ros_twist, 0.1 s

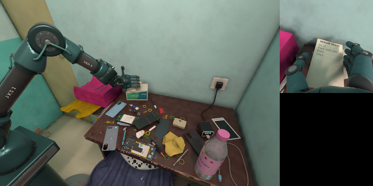R 704 -310 120, 82 -3 -57, 15 -95 26, 105, tips 0 -63 144, 35 61 147, 12 61 147, -12 61 147, -35 61 147. Camera -33 -712 621, 74 34 -58, 38 -92 -5

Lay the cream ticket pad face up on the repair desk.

twist: {linear: {x: 0.000, y: 0.001, z: 0.000}, angular: {x: 0.00, y: 0.00, z: 0.00}}
gripper: {position: 0.105}
thumb: {thumb_x: 0.000, thumb_y: 0.000, thumb_z: 0.000}
index: {index_x: 0.000, index_y: 0.000, index_z: 0.000}
middle: {middle_x: 0.000, middle_y: 0.000, middle_z: 0.000}
ring: {ring_x: 0.000, ring_y: 0.000, ring_z: 0.000}
little: {little_x: 0.000, little_y: 0.000, little_z: 0.000}
